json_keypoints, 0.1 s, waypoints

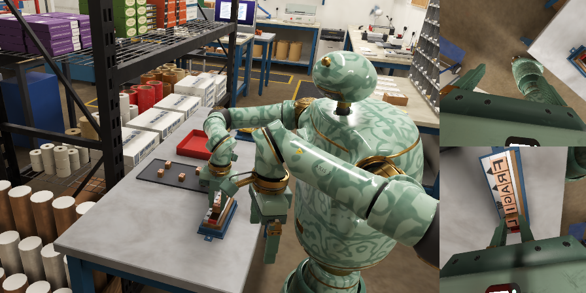R 420 -46 78, 0 0 -100, -91 42 0, 25. L 383 304 246, 0 0 -100, 0 -100 0, 110. Base. Camera 574 851 721, -15 -89 -44, -99 14 6
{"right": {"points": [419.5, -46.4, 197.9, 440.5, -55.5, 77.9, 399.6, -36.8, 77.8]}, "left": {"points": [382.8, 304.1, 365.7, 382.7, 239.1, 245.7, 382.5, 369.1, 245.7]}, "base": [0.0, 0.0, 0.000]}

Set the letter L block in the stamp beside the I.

{"right": {"points": [418.7, -47.9, 192.4, 428.6, -52.1, 72.5, 410.4, -43.9, 72.3]}, "left": {"points": [382.7, 304.1, 365.5, 382.6, 239.1, 245.5, 382.5, 369.1, 245.5]}, "base": [0.2, 0.2, 0.000]}
